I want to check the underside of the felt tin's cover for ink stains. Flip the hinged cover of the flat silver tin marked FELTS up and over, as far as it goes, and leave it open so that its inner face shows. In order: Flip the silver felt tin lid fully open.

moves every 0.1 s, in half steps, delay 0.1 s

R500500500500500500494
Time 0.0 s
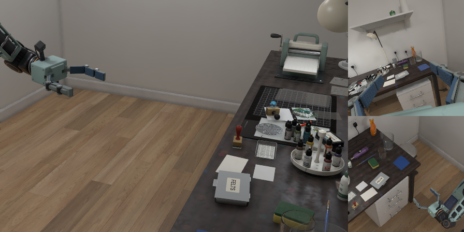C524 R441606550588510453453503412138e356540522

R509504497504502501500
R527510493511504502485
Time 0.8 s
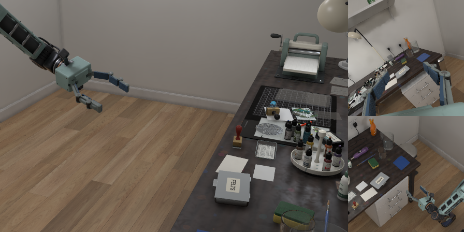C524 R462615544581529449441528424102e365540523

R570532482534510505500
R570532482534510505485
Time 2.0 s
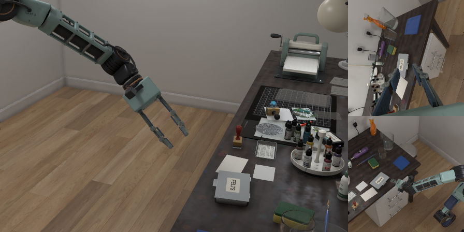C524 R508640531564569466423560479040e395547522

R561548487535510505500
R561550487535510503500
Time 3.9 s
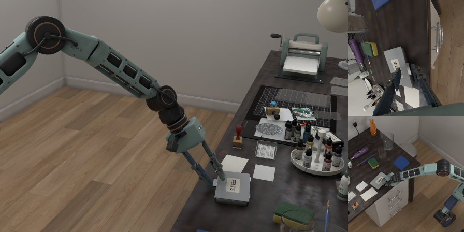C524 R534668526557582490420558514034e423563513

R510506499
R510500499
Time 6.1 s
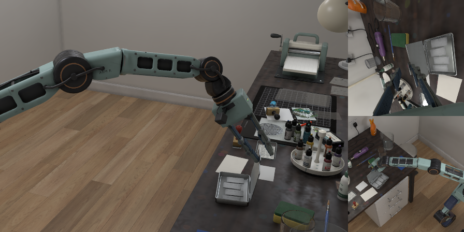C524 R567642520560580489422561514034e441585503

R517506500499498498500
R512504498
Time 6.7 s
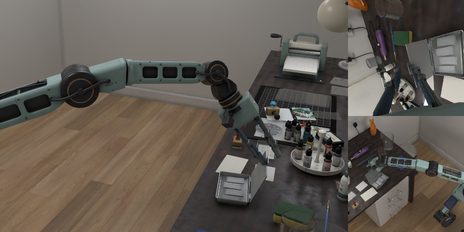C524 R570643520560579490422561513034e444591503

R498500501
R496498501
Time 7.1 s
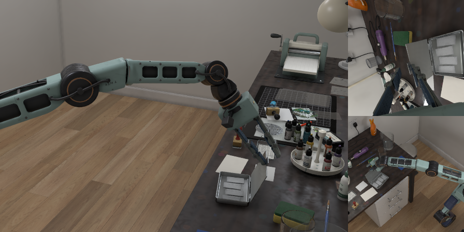C524 R570643520560579489422561513034e443589503

R484486501
R472472505500500500528
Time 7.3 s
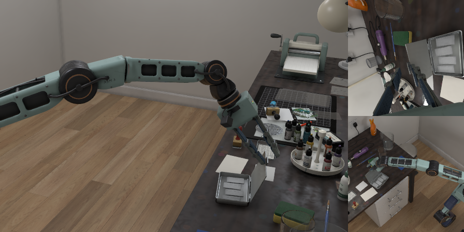C524 R568642520560579489422561513037e441585503

R454454507
R440440510500502500529
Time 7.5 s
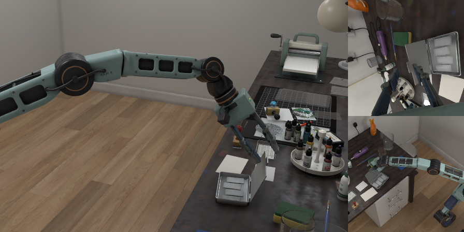C524 R565639521561579490422562513060e437576503

R435434508
R436436509501500502522
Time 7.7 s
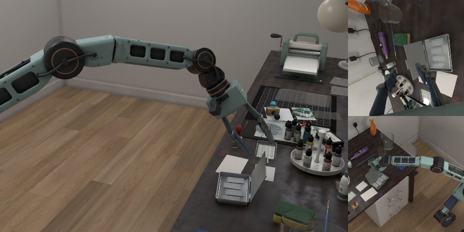C524 R558631522561578489423562514074e430565503

R448446507
R460460507
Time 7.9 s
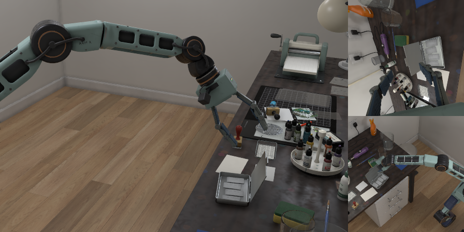C524 R551624523561578490423562514090e424558503

R480482503
R494496500
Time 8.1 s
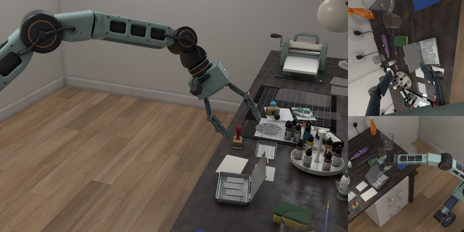C524 R547621524561579490423562513090e422556503

hold
hold
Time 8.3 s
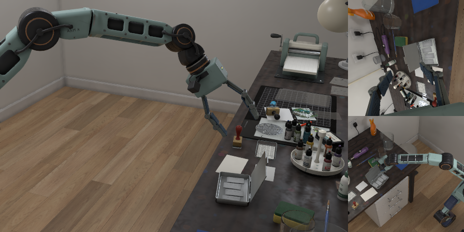C524 R547621524561579490422562514090e422556503

hold
hold
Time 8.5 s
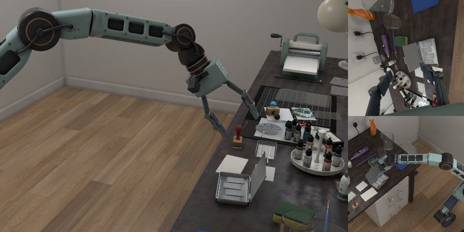C524 R547621524561579490422561514090e422556503

hold
hold
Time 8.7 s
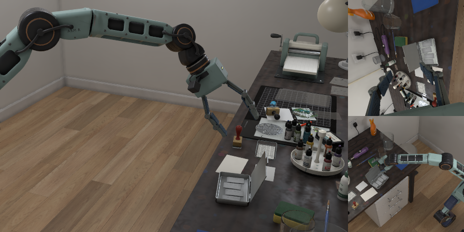C524 R547621524561579490422561514090e422556503

hold
hold
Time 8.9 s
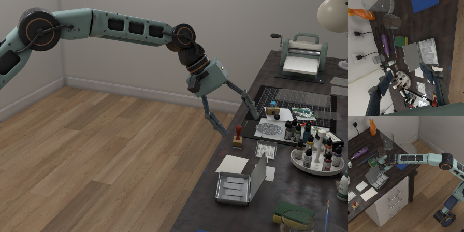C524 R547621524561579490422561514090e422556503

hold
hold
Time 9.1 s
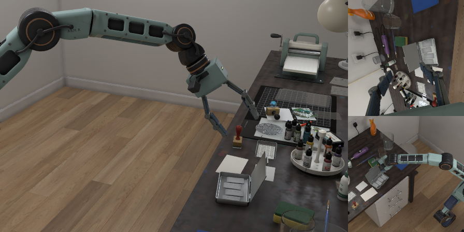C524 R547621524561579490422561514090e422556503

done
